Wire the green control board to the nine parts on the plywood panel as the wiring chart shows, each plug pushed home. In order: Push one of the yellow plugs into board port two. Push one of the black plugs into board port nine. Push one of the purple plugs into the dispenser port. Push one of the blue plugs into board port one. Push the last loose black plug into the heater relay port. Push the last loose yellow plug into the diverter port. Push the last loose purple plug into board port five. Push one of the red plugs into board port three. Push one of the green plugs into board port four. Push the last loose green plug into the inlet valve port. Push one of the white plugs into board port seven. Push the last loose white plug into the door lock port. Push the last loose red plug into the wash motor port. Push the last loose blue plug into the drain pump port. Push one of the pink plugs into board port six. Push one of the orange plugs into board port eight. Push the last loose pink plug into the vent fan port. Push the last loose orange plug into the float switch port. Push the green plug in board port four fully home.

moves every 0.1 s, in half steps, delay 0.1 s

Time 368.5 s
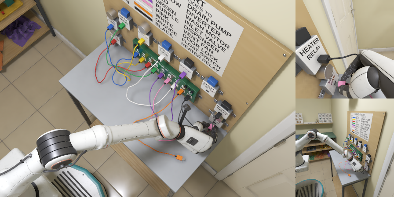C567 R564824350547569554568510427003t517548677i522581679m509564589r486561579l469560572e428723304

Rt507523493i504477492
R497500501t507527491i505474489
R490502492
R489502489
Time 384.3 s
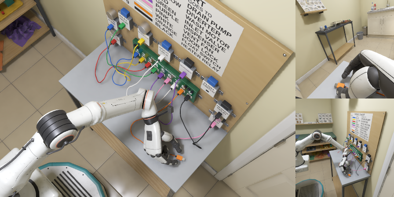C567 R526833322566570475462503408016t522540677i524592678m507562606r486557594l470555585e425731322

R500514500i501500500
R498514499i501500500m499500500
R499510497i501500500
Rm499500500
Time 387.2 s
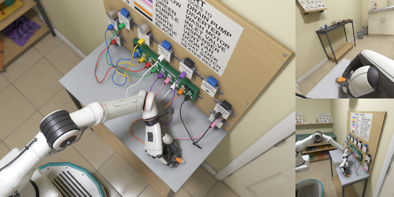C567 R527837322567570475462503408000t521560675i523594678m508561601r486557591l470556582e426733322

Ri500488497m501500496r500500496l501501496
R498500499m501500496r500500496
Rm501500496r500501496l500501497
Rm500500496r500501496l500501497
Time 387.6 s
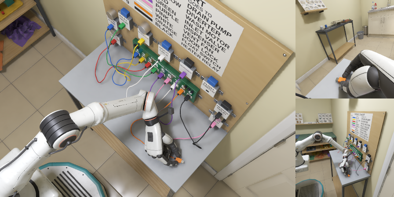C567 R527837322567570475462503408000t521560675i522594677m509561595r486557585l470557577e426733322

Rm500500496r499501496l500501497
Rm500501496r499501496l500501497
hold
Rm500502498r500502498l500501498
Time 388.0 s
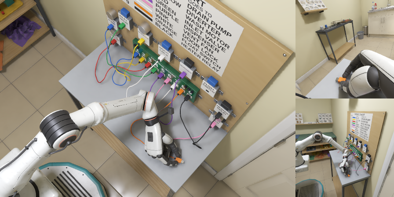C567 R527837322567570475462503408000t521560675i522594677m509562591r486558581l469559574e426733322

Rt501509497i501491498
R497498497t500503499i500497499m500500501r500500501l500500501
R496498494t500499500i500501500m500499501r500499501
R495498490497500501500t500499500i500501500
R496498488495500502500t500498500i500502500
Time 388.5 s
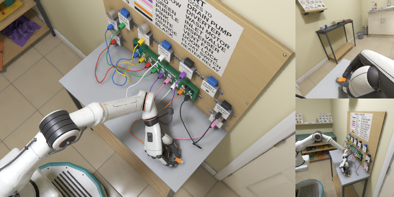C567 R526836321566570474462502407000t521558676i522596678m509563591r486559581l469559574e426732322

R496498488t500498500i500502500
R497498490t500497500i500503500
Ri500501500
R499498497t500497500i500499500m500499502r500499501l501499501
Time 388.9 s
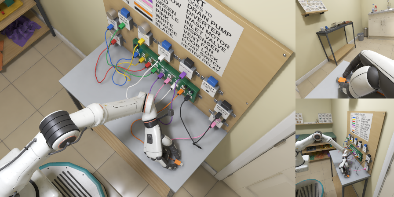C567 R526836320566570473462500407003t521556676i522598678m509563591r486559581l469559574e426732322

Rt500490500m500499508r500500505l501497504
Rt500487501i500498501m500499510r500499505l500499503
Ri500498501m500500509l501497505
Ri500496500m500500503r500500503l501498504
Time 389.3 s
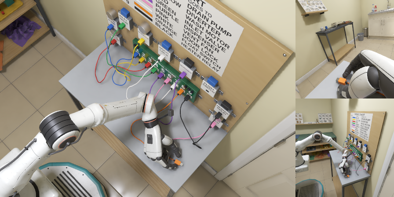C567 R526836319566570473462500407014t521544676i522597678m509561600r486558586l469557578e426732321

Rt501503500m499501505r500500508l501499507
R499498497t501506500i500494500
R498498495i500495500
R498498493t500504500i500495500
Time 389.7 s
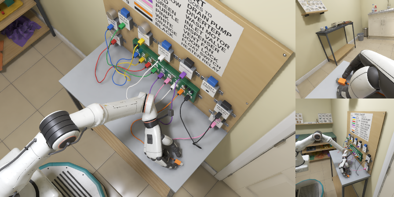C567 R526836319566570473462500407009t522547677i522592678m509562604r486557594l470555585e426732321

R498498495t499504500i500494500
Ri500494500
Rt500504500i500494500
Rt501503499i501496499r500500499
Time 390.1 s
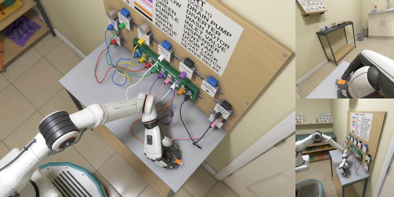C567 R526836319566570473462500407003t521550677i522587679m509562605r486558594l470556585e426731321

Rt501509497i501491497m500500497r500500497l501500497
Rt501514495i502486495m500500495r500500496l501500496
Rt502515495i502486495r500500496
Rt501511497i501490497
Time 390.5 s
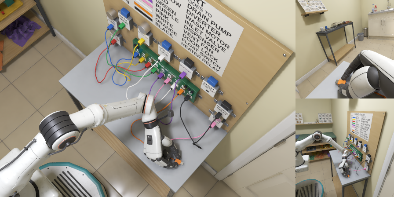C567 R526836319566570473462500407001t521551676i522585678m509562601r486557590l470556581e426731321

R499498497t501503499i501497499m500500501r500500501l500500501
Rt500499500i500501500m500500503r500500502l500500502
R499498497500506500500t500498500i500502500
R499498497500514500500t500498500i499502500r500500501
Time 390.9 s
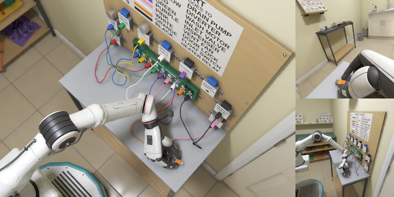C567 R525836318565570472460500408004t521549677i522587678m509562603r486557591l470556583e426732321

R498500499t500497500i499502500
R498500499500504500500t500497500i499503500
Rt501497500
Ri500501500m500500501r500500501l500500501
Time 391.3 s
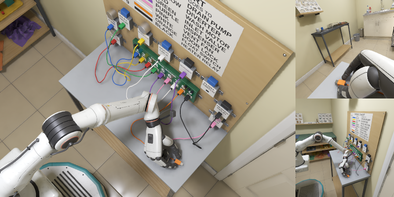C567 R525837318564570469456500410008t521546676i522588678m509563604r486557592l470556583e427734322

Rm500499501r500500502
Rt500499500l500500501
Rt499503500i500497500m500499501
Rt499504500i500495500
Ri501495500
R499500497t500504500i500494500
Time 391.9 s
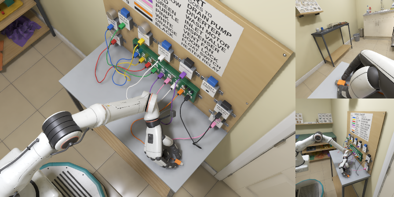C567 R525837318564570469456500410005t521548677i522586678m509561606r486557594l470556584e427734322

Rt501502499i501496499
Rt501508498i501492497m500500497r499500497l501500498
Rt501514496i502487495m500499495r499500496l501501496
Rt501515495i502486495r500500496
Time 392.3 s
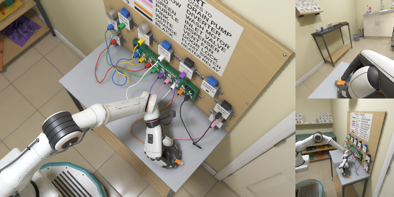C567 R525837318564570469456500410003t521548677i523583678m509562604r486557592l470556583e427734322

Rt501516495m500500495r500500496l501501496
Rm500500495r500501496l501501497
Rt501515496r500501496l501501497
Rt501514496m500500496r500501496l500501497
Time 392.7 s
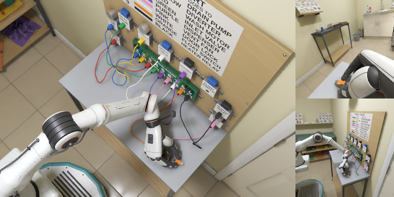C567 R525837318564570469456500410002t521549676i522583678m509561597r486558586l470557578e427734322

Rm500500496r500501496l500501497
hold
Rm500500496r499501496l500501497
hold
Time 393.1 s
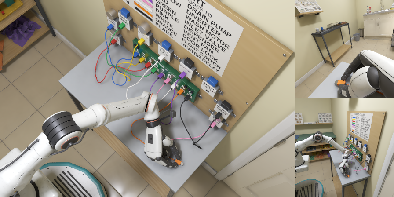C567 R525837318564570469456500410002t521549676i522583678m509562593r486559582l470559574e427734322

Rm500501497r499502497l500501498
R498496499t502517495i503484495m500502498
R493478495500496500500t502518494i503483494m500502498r500502499
R490456492500492500500
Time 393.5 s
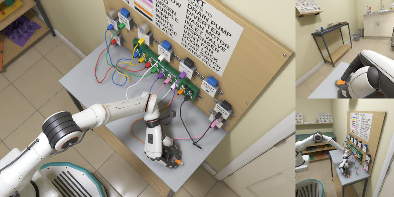C567 R525836318564571469456500410002t521549676i523583678m509563590r485560580l469560573e427734322

R492450493503482499500i502482494
R494454498502470501500
R496460500500466500500i503482494
R497462503500466500500
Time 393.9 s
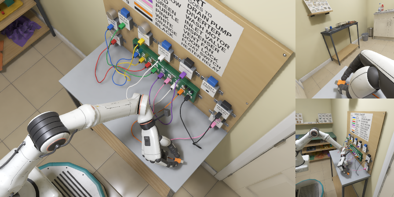C567 R524826318568571481473501404002t521550676i522583678m509564589r486561580l469560572e421722317

R499464504500466500500
R498460506500466500500
R497456507502466501500
R497450507502466501500
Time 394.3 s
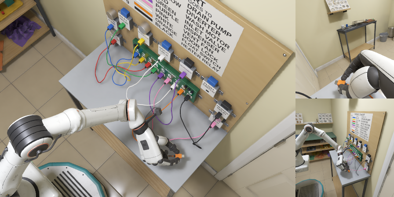C567 R524817321571571502502501400002t521550676i523583678m509564589r486561580l469560572e410708308

R497444509502466501500
R497438514502466501500
R497434518500466500500
R497430518500464500500
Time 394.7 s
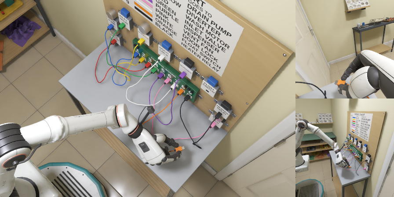C567 R524806324568571519525502403002t521550676i523583678m509564589r486561580l469560572e402701301

R499430519502466501500
R502428524502466501500
R510424536502466501500
R519422547502466501500
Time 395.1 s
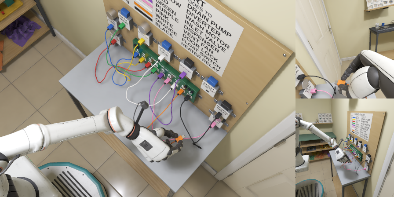C567 R524791331560571536550502413002t521550676i523583678m509564589r486561580l469560572e391694292

R529428560502472501500
R541432568503478499500
R549444576501482498500
R552450579501486498500t504517495
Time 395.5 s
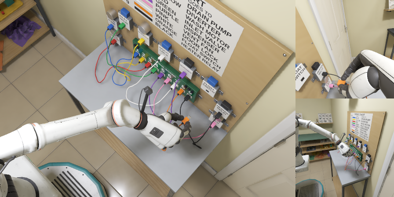C567 R531776345552571548566503425002t521550676i523583678m509564589r486561580l469560572e389693291

R554466573502492501500
R554480567
R545492551
R531498533
